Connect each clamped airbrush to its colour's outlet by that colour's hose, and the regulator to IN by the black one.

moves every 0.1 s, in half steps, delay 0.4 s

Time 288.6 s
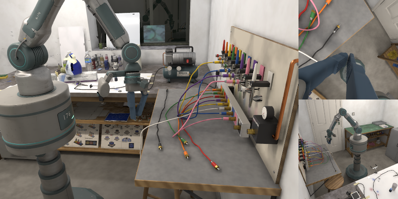C523 R481602444500597475411489456004e423465476

R484528523475476502540
R483528525473474503500
R483528525475474502500
R485528524474472500500
R487528523474472498500
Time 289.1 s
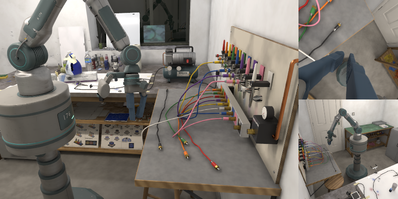C523 R480605446502594467415484451025e425466480

R487528523474472498500
R488528522474472498500
R489534524476470497500
R493542526480468494500
R499554527485468491500
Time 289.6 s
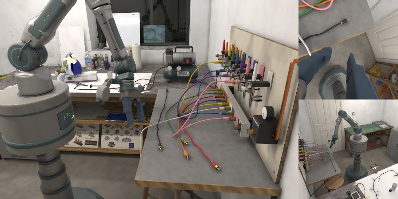C523 R476613452511584448429470437045e432471489

R501566528488466489500
R504576528491466489500
R509580528496468491500
R510582529498468489500
R509582528498468489500
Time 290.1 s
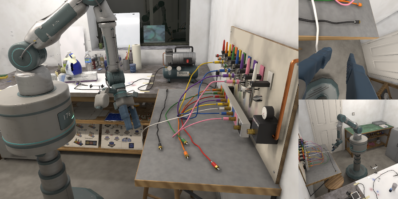C523 R475624459530572438446459426045e443483498

R509582528498468489500
R510578527499470491500
R507564522502476492500
R503544515501482494500
R500522507499490496500
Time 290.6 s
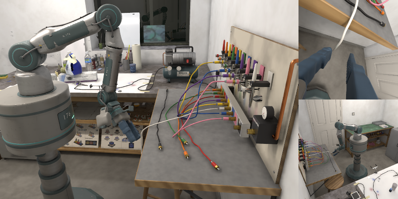C523 R477645466554565447465459415045e456509502

hold
hold
hold
hold
hold
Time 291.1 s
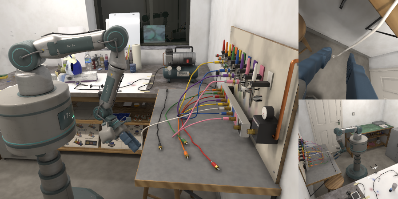C523 R479660472567562458479461410045e461529500

R501498497
hold
hold
hold
hold
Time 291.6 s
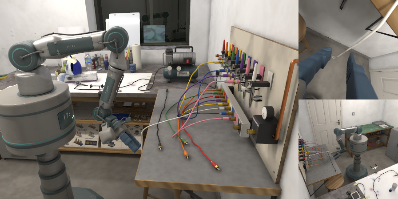C523 R479660472567561458480461410045e461529500

hold
hold
hold
hold
hold
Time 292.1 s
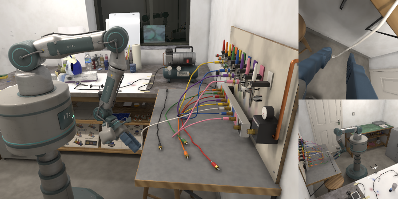C523 R479660471567561458480461410045e461529500

hold
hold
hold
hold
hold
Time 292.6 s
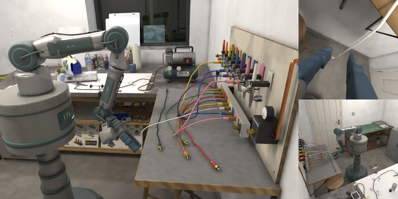C523 R479660471567561458480461410045e461529500

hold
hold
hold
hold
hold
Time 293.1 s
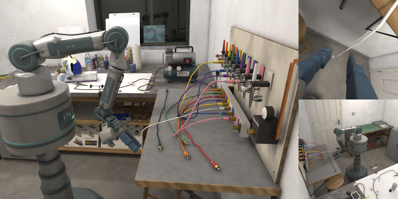C523 R479660471567561458480461410045e461529500

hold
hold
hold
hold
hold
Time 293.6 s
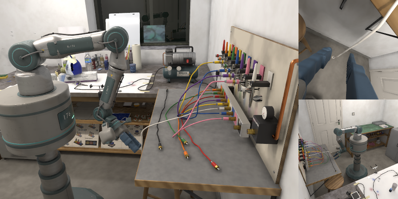C523 R479660471567561458480461410045e461529500

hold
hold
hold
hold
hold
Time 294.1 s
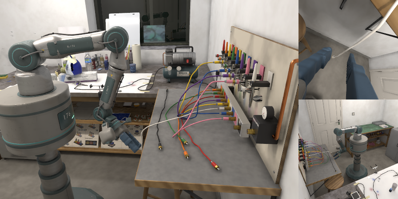C523 R479660471567561458480461410045e461529500

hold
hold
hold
R506516491502500503500
R515534483503502505500
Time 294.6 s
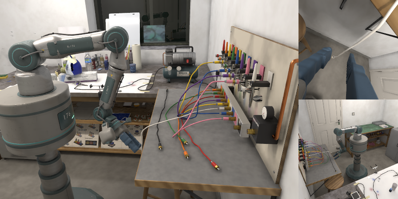C523 R479660471567561458480461410045e461529500

R521544477503502505500
R522542478503502505500
R520536480
R522528483
R521524484
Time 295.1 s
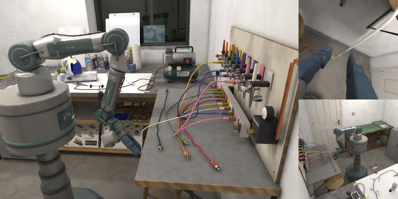C523 R481665469565563458480461410045e461531497

R521520488503500501479
R513514501
R506508513500500500460
R503504519499500498469
R503504519
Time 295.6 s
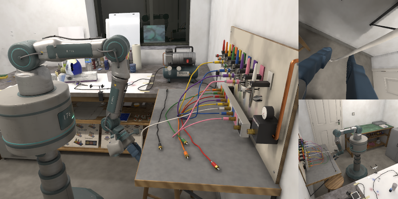C523 R487674464563565458480462410045e462538491

R500502512500500500500
hold
hold
hold
hold
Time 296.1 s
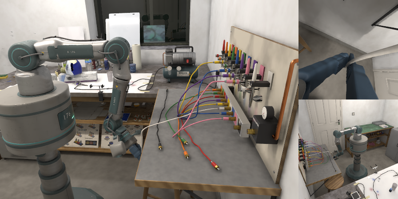C523 R489677468564565459479462410002e462540494

hold
hold
R498498501
hold
hold
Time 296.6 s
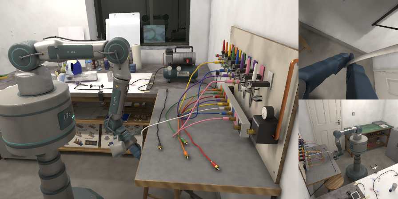C523 R489677468563565459480462410002e462540494

hold
R489490498
R478480493
R467468486
R460460483498500501500
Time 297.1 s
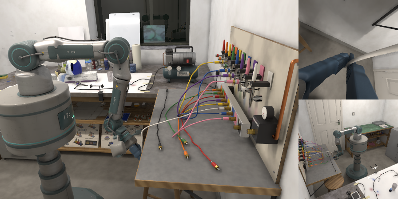C523 R489677468563565459480462410002e462541494

R456452476488506510500
R457446471474510522500
R468442466465510530500
R480440463463506534500
R488440460462502537500
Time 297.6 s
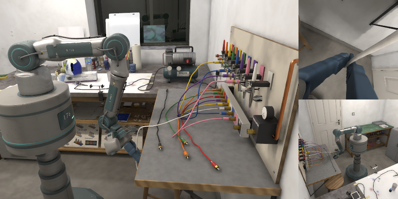C523 R482670465563566458480461410002e462536492

R489438457464500540500
R489436457468500543500
R489436457472502545500
R489436457478502546500
R488436456481502548500
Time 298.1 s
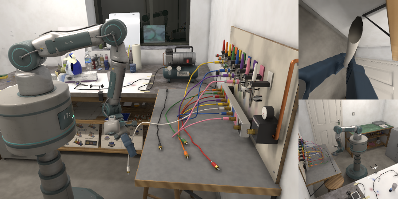C523 R476657457544564437489434425002e460521497

R488436456488502551500
R488436456492500550500
R488438456498498552500
R488438456502496551500
R489440457509494549500
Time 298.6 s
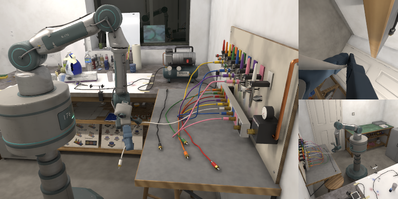C523 R473640444515561422523421443002e455507495

R490440459515490548500
R493442457520484544500
R496444457524478540500
R499444455528472532500
R502444456529466526500
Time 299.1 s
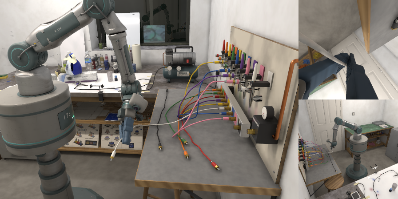C523 R470624433489564424557441443002e449493486

R503444457528462520500
R506446458524458515500
R505450461521460510500
R504458466516466506500
R503468476509474503500
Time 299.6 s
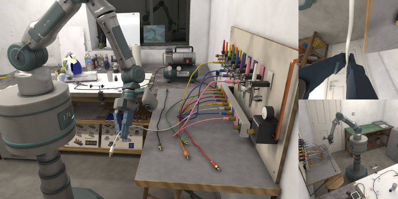C523 R470610421484576437583476450002e437479475

R503476483507480503500
R502486492503488501500
hold
hold
hold
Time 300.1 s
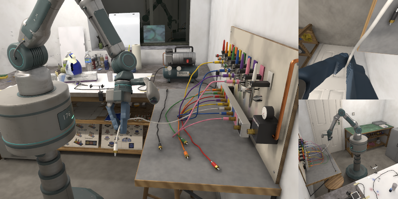C523 R472600413496584446596489475002e424468469

hold
hold
R498496504
hold
R498498504
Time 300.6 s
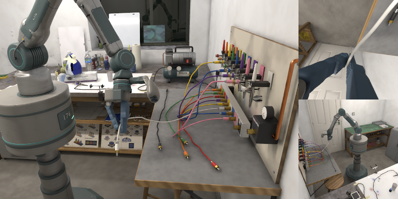C523 R472599412498585447597489478002e422467468

hold
hold
hold
hold
hold
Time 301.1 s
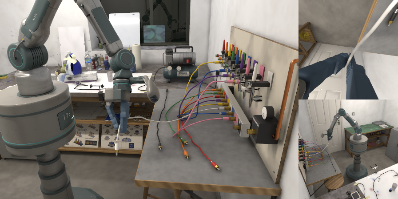C523 R472599412498585447597489478002e422466468

B503500500
B512500500
B526500500
B540500500
B550500500
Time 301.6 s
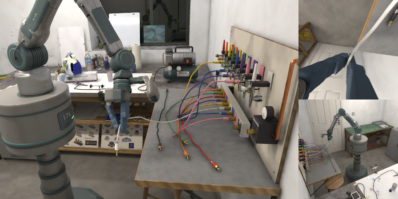C523 R472599412498585447597489478002e422467468

B556500500
B558500500
B555500500
B547500500
R495494503500500500500 B536500500
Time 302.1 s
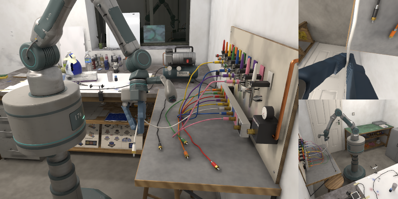C523 R490599410498585447597489478002e438467466

B522500500
hold
hold
hold
hold
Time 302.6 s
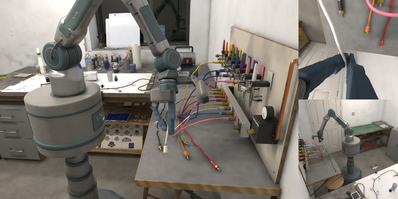C523 R514599407497585447597489478002e463466463

hold
hold
hold
hold
hold
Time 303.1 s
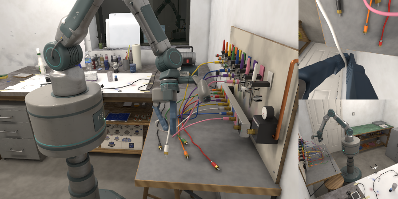C523 R514599407498585447597489478002e465466463

R499500503
R501518504500498500500
R500538507
R501552509500496500500
R503552512500496500500
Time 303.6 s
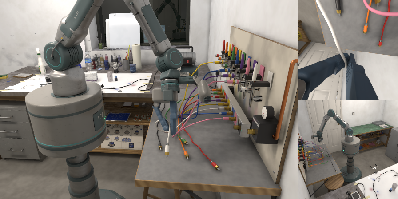C523 R515599407498585447597489478002e465467463

R502550513500496500500
R501544516
R500538519
R502534521
R502532521500498500500
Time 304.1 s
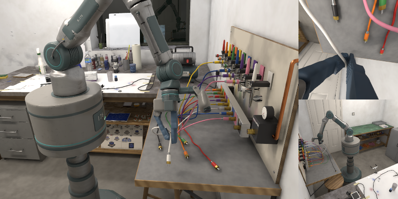C523 R516609408499585447597489480002e471472461

R502530521
R500528519
R500524519500500500518
hold
R499502506
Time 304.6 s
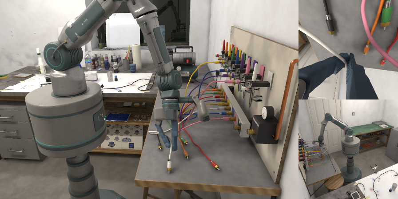C523 R517621413499585447598489482002e477479461

hold
hold
R500498500
R503496501
R503488501
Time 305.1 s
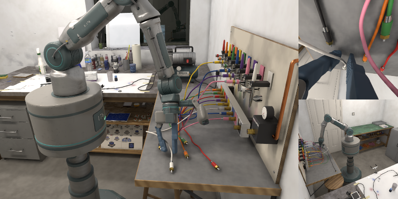C523 R517625415499585447598490482020e480483462

R503476501
R498460494
R496452486
R490450478
R487456477
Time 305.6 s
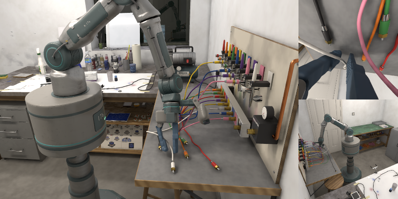C523 R518624415499585447598490482020e480483462

R491472487
hold
R498498501
hold
hold
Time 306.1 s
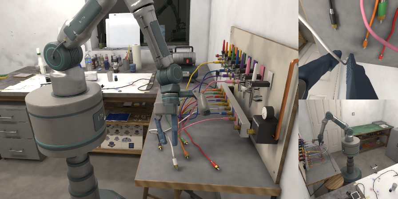C523 R516613411499585447598490482020e474475462

hold
hold
hold
hold
hold
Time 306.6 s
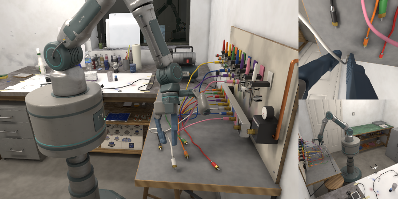C523 R516613410499585447598490482020e473474461

R499514506
R499532510499500498538
R501546516
R502546518
R507534514
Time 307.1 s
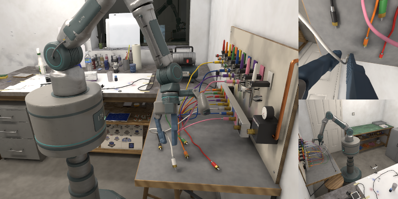C523 R516613410499585447598490482020e473474462

R513518508
R518506502
R521500498
R514498500
hold
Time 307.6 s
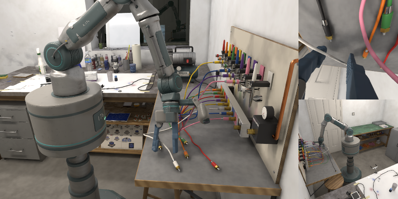C523 R518623413500585447598489482058e479482461

hold
hold
R494478513
R493460522500502500472
R490446518501504497500
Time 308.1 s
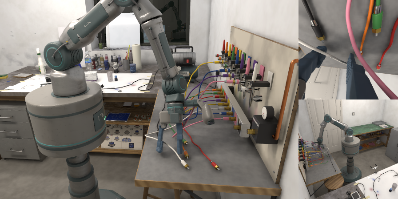C523 R521624413500585447598489482058e481484462

R487442502498510494463
R480428470493524483500
R476420446491540472500
R482434447491554461500
R490458463491562453500
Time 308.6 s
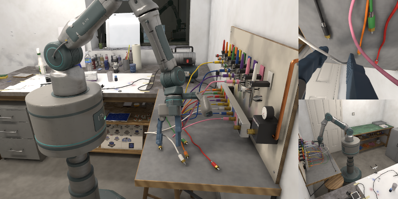C523 R520616416500585447597488480044e478478464

R497476473490566452500
R499478477489564450500
R497478478489562447500
R496480479490562444500
R498482479490560442500
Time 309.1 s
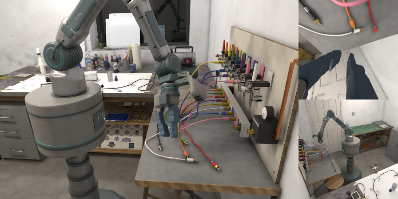C523 R516602405502581441572458445021e468469463

R500486486491556439500
R501498497492552436500
R503510508492546433500
R505520516494540430500
R506522520498534427500
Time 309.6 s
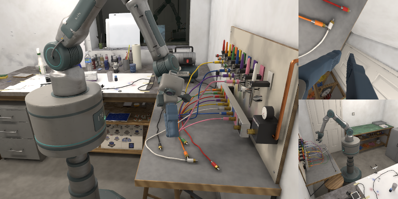C523 R517597399505573432506432427021e467468462

R507524524501530425500
R507526524504528423500
R506534520508524432500
R503546515510516446500
R501552509507510467500
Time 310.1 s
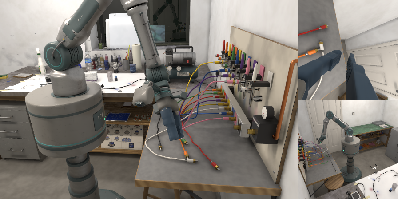C523 R518601402521562425441447440021e471472463

R498550504503506483500
R498530501
R498510501501500497500
hold
hold
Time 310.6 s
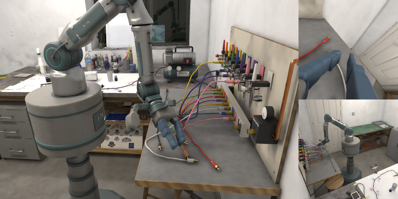C523 R520613405536553423415485449021e480483461

R503498498498488501505
R511498495498472501500
R515498490499458503500
R518498491499450503500
R519498492498444501500
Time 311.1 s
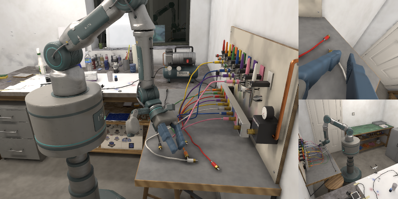C523 R520615405538552424415487449021e483487460

R519498492500446500500
R514498496500456500500
R509496499497468499500
R504496502497482499500
hold
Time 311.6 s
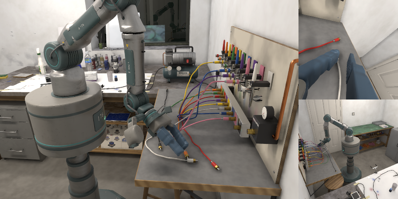C523 R524616403561553441438485423026e476487446

hold
R498498501
hold
hold
R497516502
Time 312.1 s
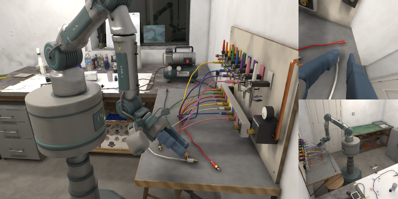C523 R527615402574552457459484410026e470487437

R492534503
R493540500
R494532499
R498518489
R500506478
R504498473
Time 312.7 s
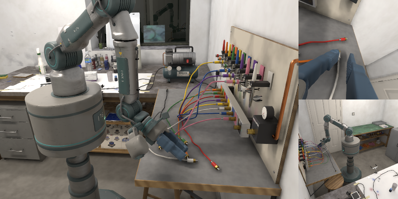C523 R526621402574552457459484410026e471491435

R510498472
R518498481500500500500
R522498493
R527500497
R524498501
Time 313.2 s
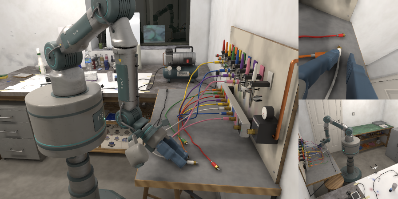C523 R526624398574552457459484410026e471496431

R517498501
hold
hold
hold
R506496501
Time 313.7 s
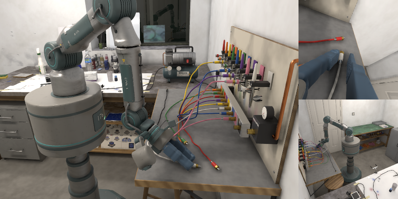C523 R532624396574552458459485410026e473496432

R511496502497502499494
R517498503
R512500504498500501489
R508502504497500502500
R504506502494500502484
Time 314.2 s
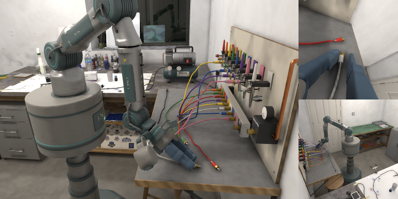C523 R533624396574553458459485410026e473496432

R501508502492500503500
R501510502
hold
R500508500498502501496
hold
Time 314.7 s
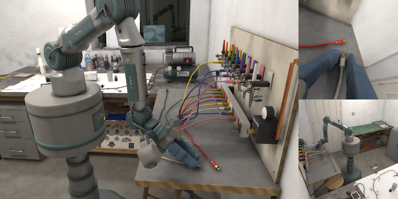C523 R535624397573552456460482410023e475497434

R498508501498500501496
hold
hold
R498476501
R498440504
